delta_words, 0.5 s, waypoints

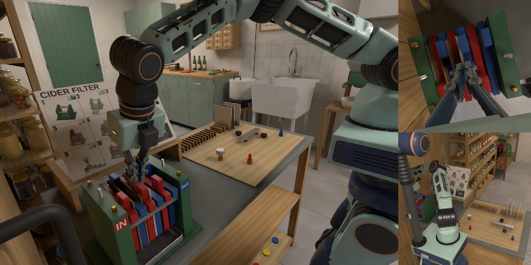R -160 286 430, -21 96 21, 70 0 71, 3. Base. Camera 486, -2 38 93, 100 4 0

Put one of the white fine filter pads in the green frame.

R down 6 tipaway 0 open 15
